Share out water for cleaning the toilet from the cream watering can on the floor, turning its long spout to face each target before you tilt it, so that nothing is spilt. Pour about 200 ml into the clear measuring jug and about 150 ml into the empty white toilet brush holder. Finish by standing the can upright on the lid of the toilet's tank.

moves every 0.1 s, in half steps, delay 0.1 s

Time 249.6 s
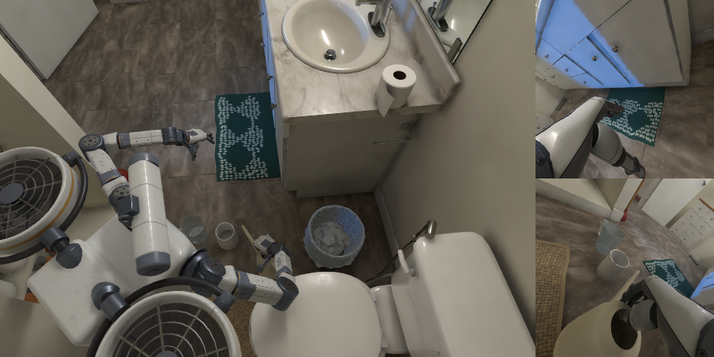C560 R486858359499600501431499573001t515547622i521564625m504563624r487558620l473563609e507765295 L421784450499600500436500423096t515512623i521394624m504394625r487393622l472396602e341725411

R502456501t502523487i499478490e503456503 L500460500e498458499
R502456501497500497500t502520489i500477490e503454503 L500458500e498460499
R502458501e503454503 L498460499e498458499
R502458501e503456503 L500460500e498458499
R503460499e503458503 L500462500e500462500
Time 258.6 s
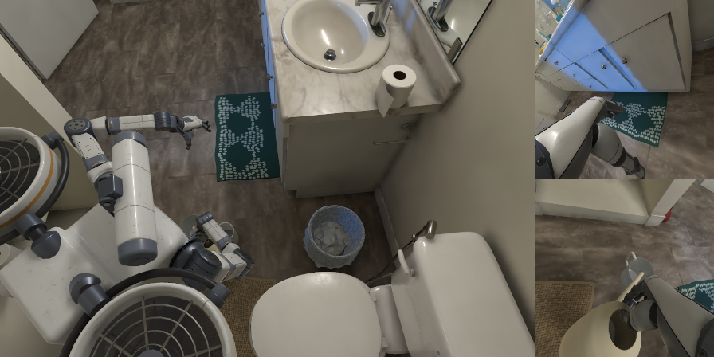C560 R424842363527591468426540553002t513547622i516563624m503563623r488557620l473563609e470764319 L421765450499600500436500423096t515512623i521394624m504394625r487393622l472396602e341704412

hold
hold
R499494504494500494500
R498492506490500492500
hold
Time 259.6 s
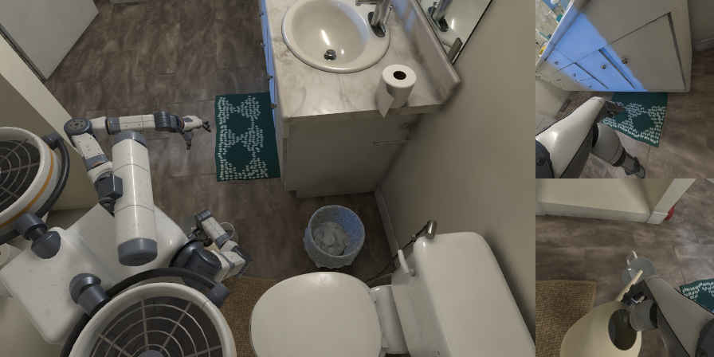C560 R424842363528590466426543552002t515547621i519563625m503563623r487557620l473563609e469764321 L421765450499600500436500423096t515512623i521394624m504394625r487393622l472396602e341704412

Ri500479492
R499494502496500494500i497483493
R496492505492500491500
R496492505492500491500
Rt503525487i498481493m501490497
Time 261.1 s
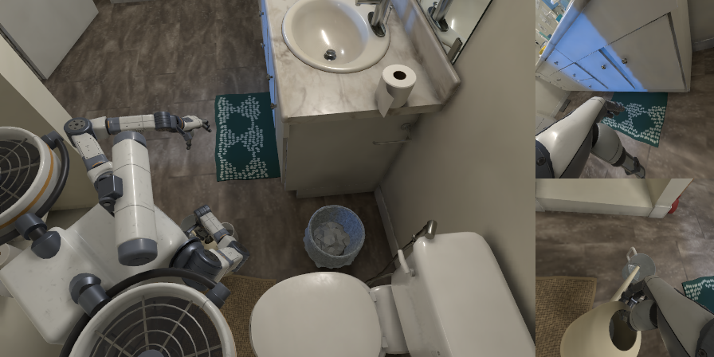C560 R426841366533586461429550550002t515547622i523564625m504564624r487558620l473563609e466763326 L421765450499600500436500423096t515512623i521394624m504394625r487393622l472396602e341704412

R500496500497500497500
R500498500
Rt504525487i497480492m500490496r501497499
hold
hold
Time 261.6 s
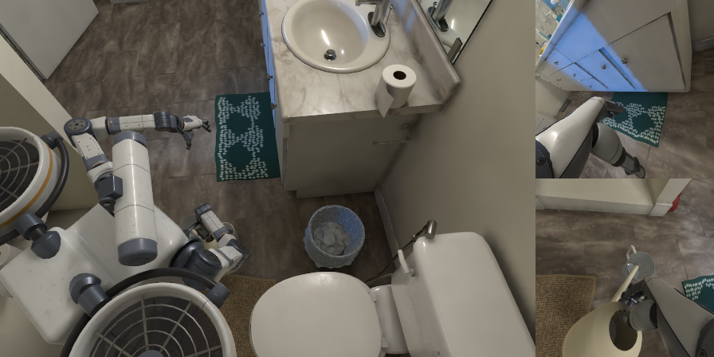C560 R426841367534586461429550550002t515546622i523564625m503564624r487558620l473563609e466763326 L421765450499600500436500423096t515512623i521394624m504394625r487393622l472396602e341704412

Ri498479491
hold
R504494508496500494500
R505490516492500491500
R503490516492500491500i499478491m501491497r500497499
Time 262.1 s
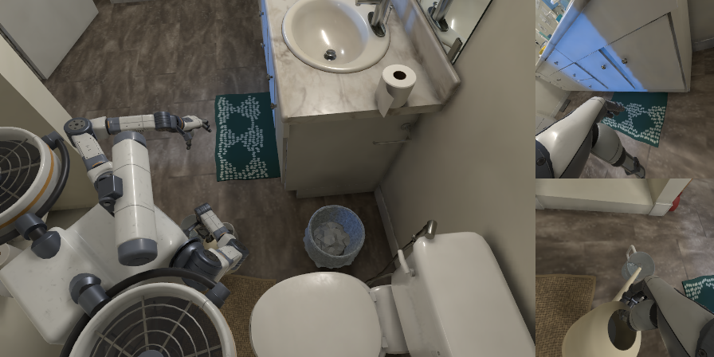C560 R427841367534585461430551549003t516546622i521564625m502563624r488557620l473563609e465762327 L421765450499600500436500423096t515512623i521394624m504394625r487393622l472396602e341704412

hold
hold
hold
hold
hold
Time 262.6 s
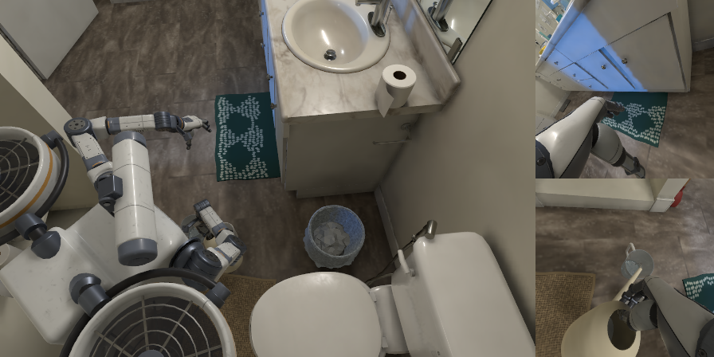C560 R427840369536584459431554548002t516546622i522564625m502563624r487557619l473563609e464761330 L421765450499600500436500423096t515512623i521394624m504394625r487393622l472396602e341704412

hold
R498494499495500496500
R496492501496500494500
R495494503496500494500t502525487
R497496501
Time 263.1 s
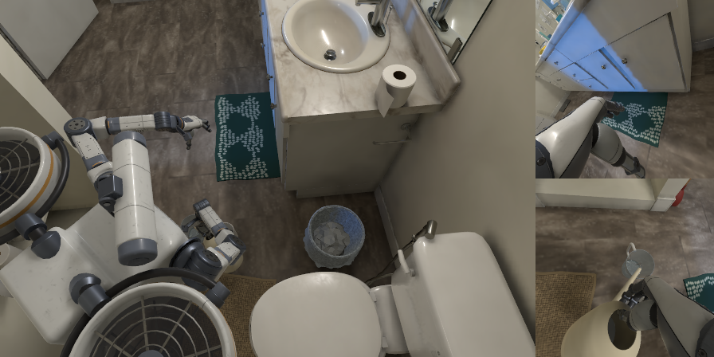C560 R427839369537583458431555548002t516547622i522564625m502563624r487557620l473563609e463761330 L421765450499600500436500423096t515512623i521394624m504394625r487393622l472396602e341704412

hold
hold
hold
hold
hold
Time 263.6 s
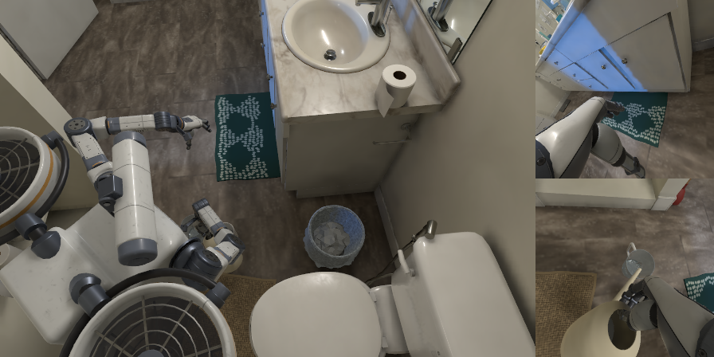C560 R427839369538582458432556547002t516547622i522564625m502563624r487557620l473563609e463761331 L421765450499600500436500423096t515512623i521394624m504394625r487393622l472396602e341704412

Re507496504
Re513492511
Rt501524487i498477490e518488517
Re518484521
R498496499e514484522
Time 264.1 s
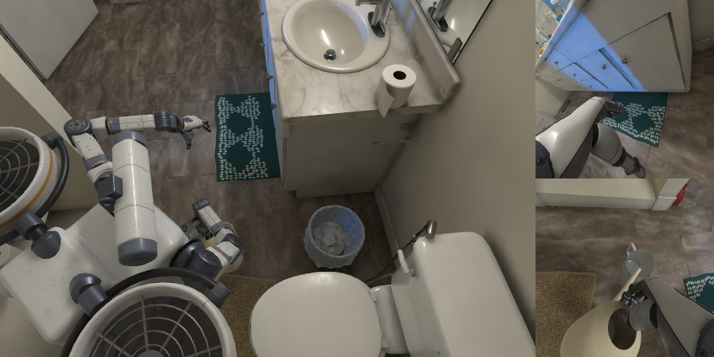C560 R427839369538582458432556547002t516547622i522564625m502563624r487557620l473563609e463761331 L421765450499600500436500423096t515512623i521394624m504394625r487393622l472396602e341704412

R496494501496500494500e507484522
Ri500476489m502492497e496492511
hold
R500498500
hold
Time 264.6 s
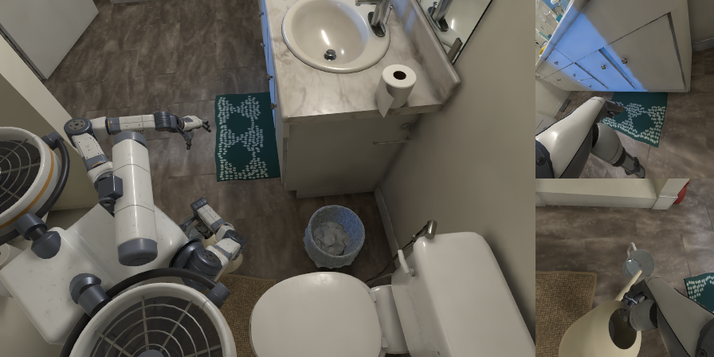C560 R426838369539581457432557547001t515548621i519564624m503563624r487556619l473563609e464759333 L421765450499600500436500423096t515512623i521394624m504394625r487393622l472396602e341705412

hold
hold
hold
hold
R501502496501500503500
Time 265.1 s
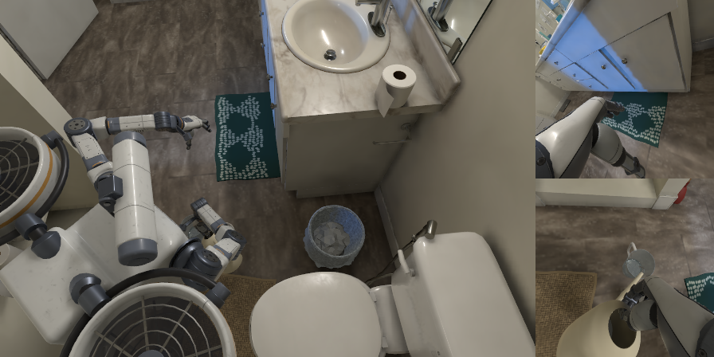C560 R426839369539581457433557547001t515548621i518564624m503563624r487556619l473563609e464759333 L421765450499600500436500423096t515512623i521394624m504394625r487393622l472396602e341705412

R504508489506500506500
R506516483511500512500
R506518481514500515500
R506516483513500513500t501521489i502475490m501491497
R504512487509500510500
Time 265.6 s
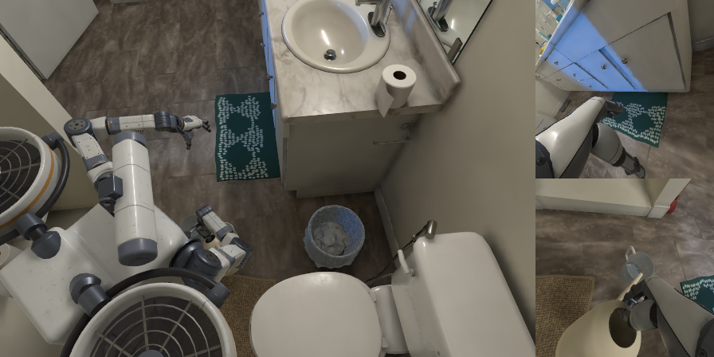C560 R427842366531588465427546552000t515549621i518564624m503563624r487556619l473563609e470762326 L421765450499600500436500423096t515512623i521394624m504394625r487393622l472396602e341705412

hold
Ri505475489
hold
hold
hold
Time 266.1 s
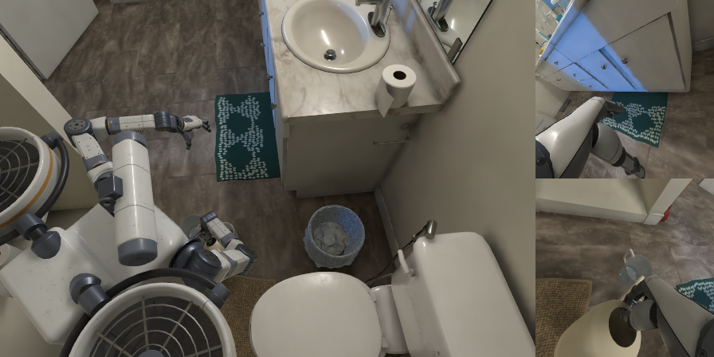C560 R427844365526592469425539554000t515549621i515564624m503563624r487555619l473563609e473763322 L421765450499600500436500423096t515512623i521394624m504394625r487393622l472396602e341705412

R500498500
hold
hold
hold
hold
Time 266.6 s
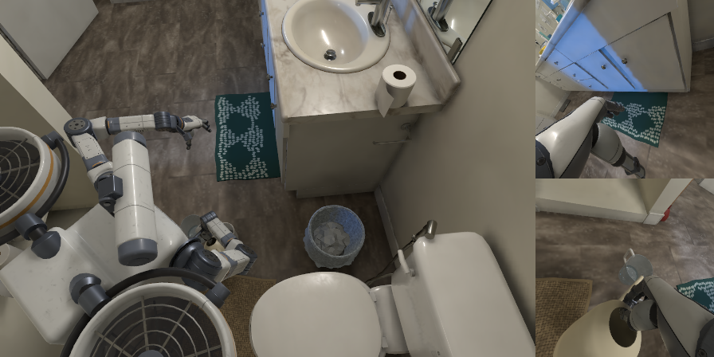C560 R428844365526591469425539554000t514549621i516563624m503563624r487555619l473563609e473763322 L421765450499600500436500423096t515512623i521394624m504394625r487393622l472396602e341705412

hold
hold
hold
hold
hold
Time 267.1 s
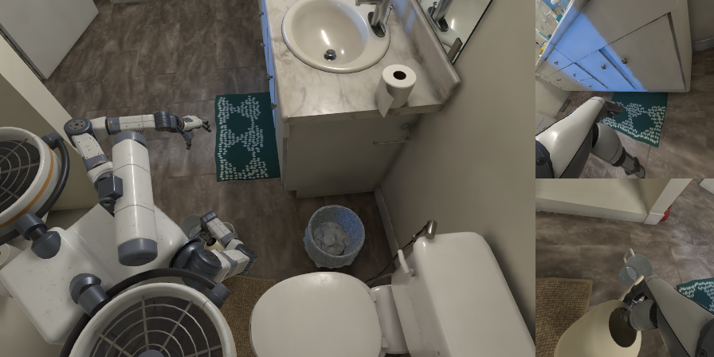C560 R428844365526591469425539554000t514549621i516563624m503563624r487555619l473563609e473763322 L421765450499600500436500423096t515512623i521394624m504394625r487393622l472396602e341705412

hold
hold
hold
hold
hold
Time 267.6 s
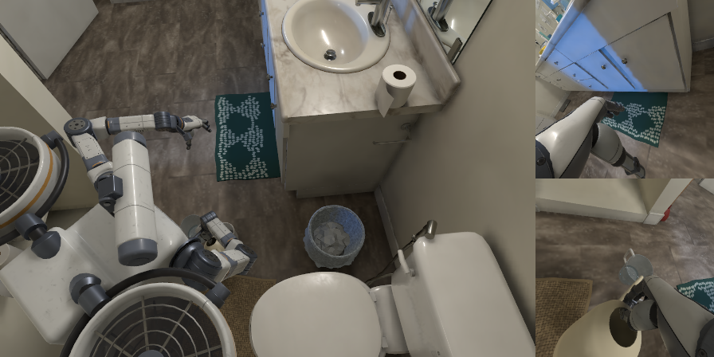C560 R428844365526591469425539554000t514549621i516563624m503562624r487555619l473563609e473763322 L421765450499600500436500423096t515512623i521394624m504394625r487393622l472396602e341705412

hold
hold
hold
Ri504476490m501491496r500500499
hold
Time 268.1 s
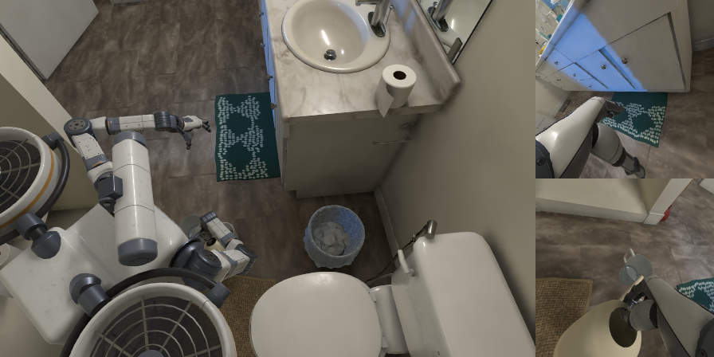C560 R428844365526591469425539554000t514549621i516563624m503563624r487555619l473563609e473763322 L421765450499600500436500423096t515512623i521394624m504394625r487393622l472396602e341705412

hold
Rt502521489i500480492r501498499
hold
Rt504521490i498482493
hold
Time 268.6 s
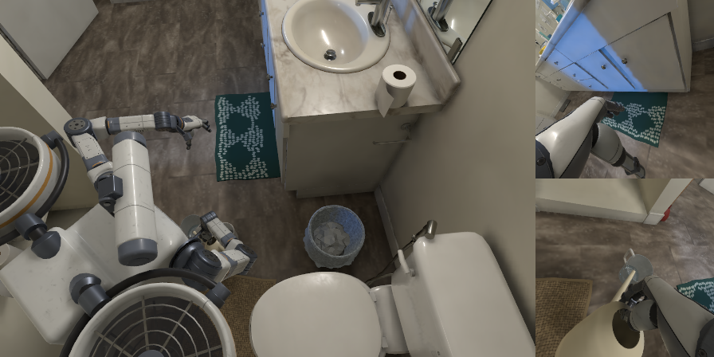C560 R428844365526591469425539554000t514549621i523562624m504563624r488558619l473563609e473763322 L421765450499600500436500423096t515512623i521394624m504394625r487393622l472396602e341705412

hold
Rt503521489i499480492r500497499
hold
hold
hold
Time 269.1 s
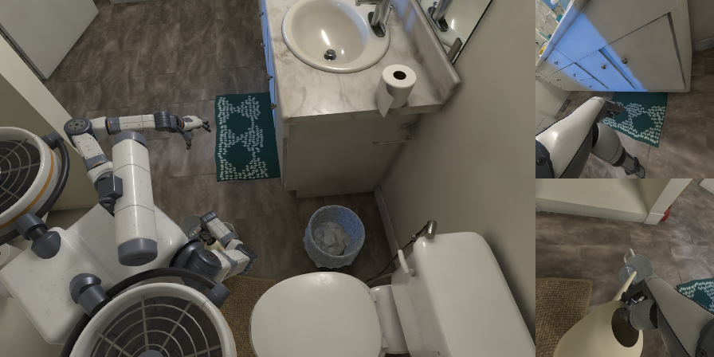C560 R428844365526591469425539554000t515550621i523563625m504563624r488557619l473563609e473763322 L421765450499600500436500423096t515512623i521394624m504394625r487393622l472396602e341705412

hold
hold
hold
hold
hold
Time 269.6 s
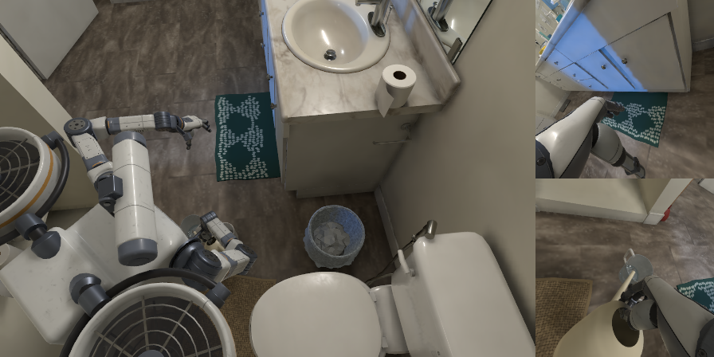C560 R428844365526591469425539554000t515550621i524563625m504563624r487557619l473563609e473763322 L421765450499600500436500423096t515512623i521394624m504394625r487393622l472396602e341705412

hold
hold
hold
hold
Rt504520489i497480491m500490495l500499500
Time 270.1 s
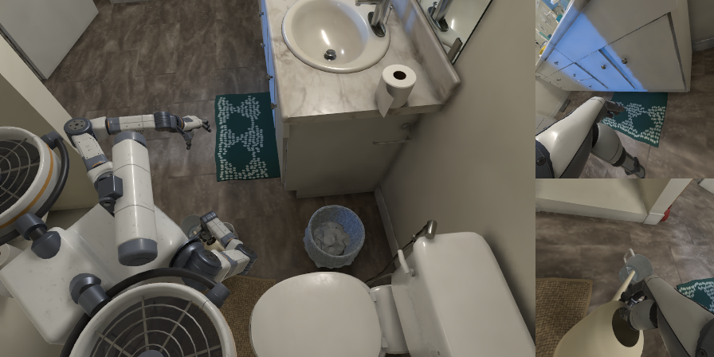C560 R428844365526591469425539554000t515550621i524563625m504563624r487557619l473563609e473763322 L421765450499600500436500423096t515512623i521394624m504394625r487393622l472396602e341705412

hold
hold
hold
hold
hold
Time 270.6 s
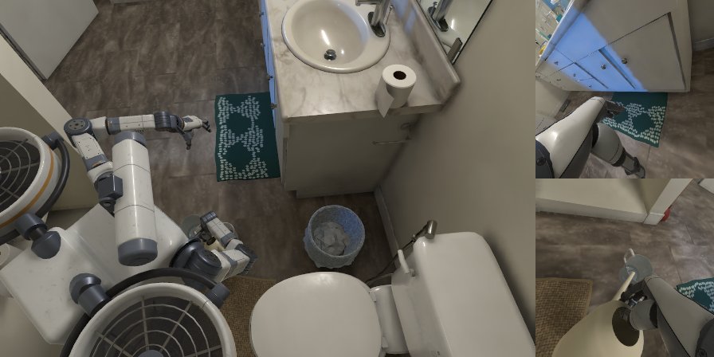C560 R428844365526591469425539554000t516550620i524563625m503562624r488557619l473562609e473763322 L421765450499600500436500423096t515512623i521394624m504394625r487393622l472396602e341705412

hold
hold
hold
hold
Ri497479491m501491497r500497499
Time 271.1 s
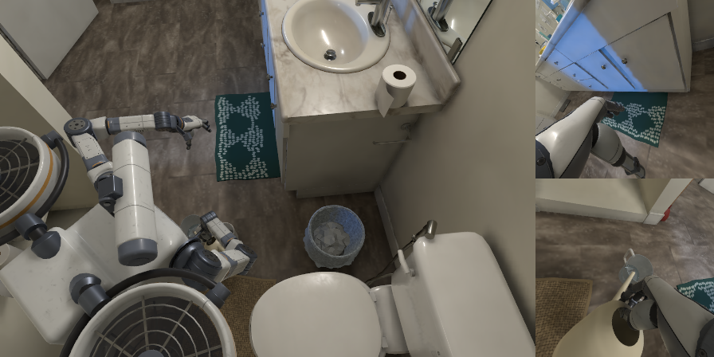C560 R428844365526591469425539554000t516550620i524563625m503562623r488557619l473562609e473763322 L421765450499600500436500423096t515512623i521394624m504394625r487393622l472396602e341705412

hold
hold
hold
R500498500500500500500
hold
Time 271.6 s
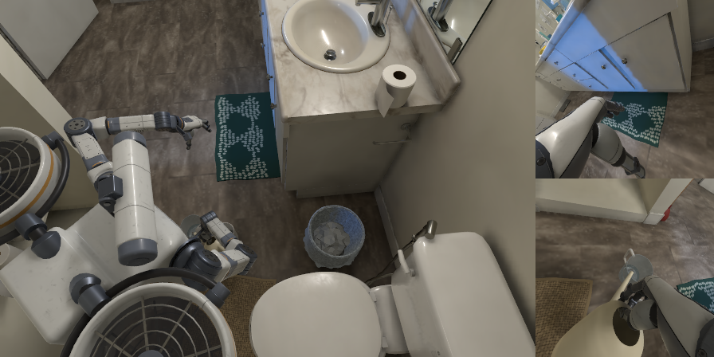C560 R428844365526591469425539554000t516550620i525562625m503562624r487556619l473562609e473763322 L421765450499600500436500423096t515512623i521394624m504394625r487393622l472396602e341705412

hold
hold
hold
hold
hold
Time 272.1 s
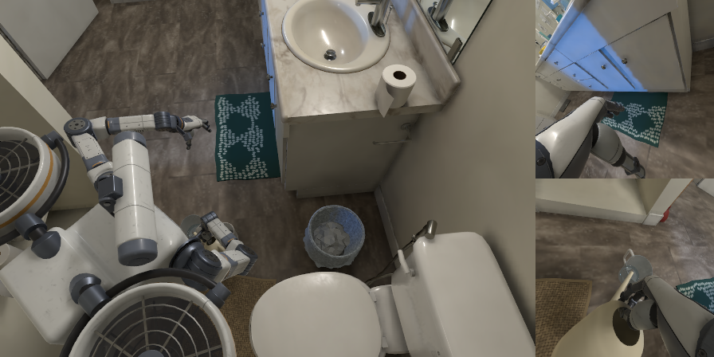C560 R428844365525592470425538554000t516550620i525562625m503562624r487556619l473562609e473763322 L421765450499600500436500423096t515512623i521394624m504394625r487393622l472396602e341705412

Ri495479490m501491496r501497499
hold
hold
Ri498477489m501491496
hold
